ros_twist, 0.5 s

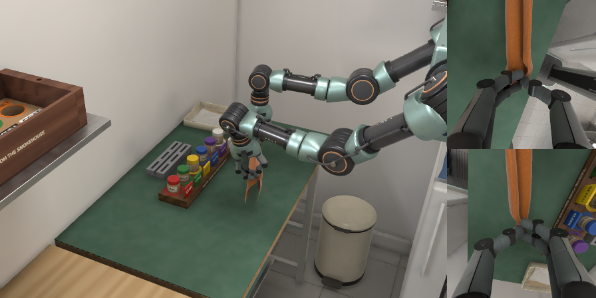R 629 -110 149, -1 3 -100, 94 33 0, 0, tips 0 -5 142, 12 7 145, -12 5 144. L 566 73 149, -18 -29 -94, -92 -30 27, 0, tips 0 7 142, 12 -4 145, -12 -6 144. Base. Camera 98 1353 1106, 34 -77 -54, -91 -42 2

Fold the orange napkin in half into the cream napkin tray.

right_twist: {linear: {x: 0.000, y: 0.011, z: -0.013}, angular: {x: 0.04, y: 0.02, z: -0.18}}
right_gripper: {position: 0.000}
right_thumb: {thumb_x: 0.000, thumb_y: 0.000, thumb_z: 0.000}
right_index: {index_x: 0.000, index_y: 0.000, index_z: 0.000}
right_middle: {middle_x: 0.000, middle_y: 0.000, middle_z: 0.000}
left_twist: {linear: {x: 0.036, y: 0.019, z: -0.013}, angular: {x: 0.22, y: -0.07, z: -0.20}}
left_gripper: {position: 0.000}
left_thumb: {thumb_x: 0.000, thumb_y: 0.000, thumb_z: 0.000}
left_index: {index_x: 0.000, index_y: 0.000, index_z: 0.000}
left_middle: {middle_x: 0.000, middle_y: 0.000, middle_z: 0.000}
cmd_vel: {linear: {x: 0.000, y: 0.000}, angular: {z: 0.000}}
